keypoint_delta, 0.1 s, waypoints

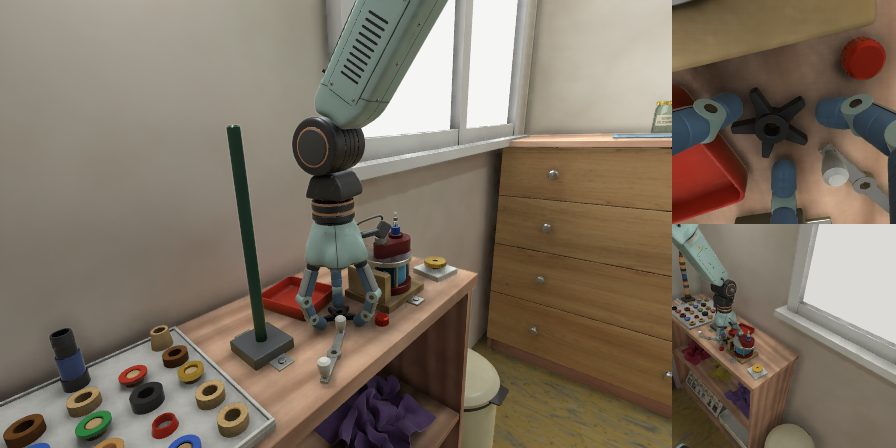R -9 275 452, 0 100 0, 5 0 -100, 51, tips 0 -38 146, 27 15 146, -28 16 146. Base. Camera 289, -1 28 96, 100 5 0

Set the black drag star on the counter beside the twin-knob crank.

R501484501500500495498500504t500506500i500500501m498501500 B500500500
